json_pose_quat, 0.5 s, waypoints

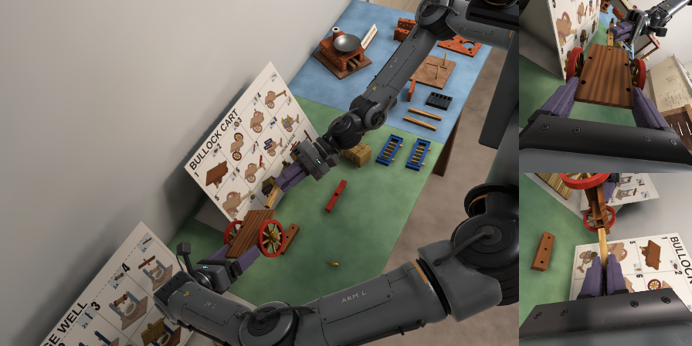R 542 32 151, 46 83 -32, 50 6 86, 11. L 532 254 157, -9 -93 -36, -86 -11 50, 84. Base. Camera 76 681 1234, 39 -48 -79, -85 -51 -12
{"right": {"position": [0.542, 0.032, 0.151], "rotation": [0.025, 0.362, 0.729, 0.581], "gripper": 0.011}, "left": {"position": [0.532, 0.254, 0.157], "rotation": [0.508, 0.703, -0.434, 0.246], "gripper": 0.084}, "base": [0.000, 0.000, 0.000]}

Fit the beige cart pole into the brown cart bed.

{"right": {"position": [0.540, 0.042, 0.150], "rotation": [0.026, 0.362, 0.729, 0.581], "gripper": 0.000}, "left": {"rotation": [0.509, 0.702, -0.433, 0.247], "gripper": 0.074}}
